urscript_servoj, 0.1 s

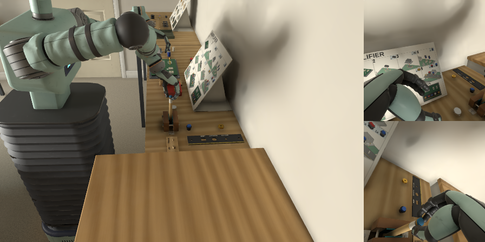R joints 112 32 -104 108 -139 99 -76, 466 -44 151, 0 0 -100, 84 -54 0, 16, tips 13 25 105, 20 53 105, 5 54 105. L joints 18 64 4 131 97 -78 81, 425 226 243, 0 -64 -77, -100 0 0, 44, tips 12 -11 105, 20 -68 106, 5 -68 106. Torso joints 267. Base. Camera 429 -927 673, 8 80 -59, 100 -7 3
servoj([1.9468, 0.5672, -1.8235, 1.8840, -2.4308, 1.7359, -1.3340]) # right
rq_move(204) # right
set_thumb([0.013, 0.025, 0.105]) # right
set_index([0.020, 0.053, 0.105]) # right
set_middle([0.005, 0.054, 0.105]) # right
servoj([0.3090, 1.1177, 0.0675, 2.2797, 1.7011, -1.3582, 1.4100]) # left
rq_move(115) # left
set_thumb([0.012, -0.011, 0.105]) # left
set_index([0.020, -0.068, 0.106]) # left
set_middle([0.005, -0.068, 0.106]) # left
set_torso([0.267])
set_base([0.000, 0.000, 0.0000])

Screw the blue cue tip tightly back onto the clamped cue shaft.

servoj([1.9155, 0.7068, -1.8327, 2.0219, -2.5453, 1.4564, -1.5393]) # right
rq_move(205) # right
set_thumb([0.013, 0.026, 0.104]) # right
servoj([0.3090, 1.1169, 0.0660, 2.2788, 1.6995, -1.3584, 1.4095]) # left
set_index([0.020, -0.067, 0.106]) # left
set_middle([0.005, -0.067, 0.106]) # left
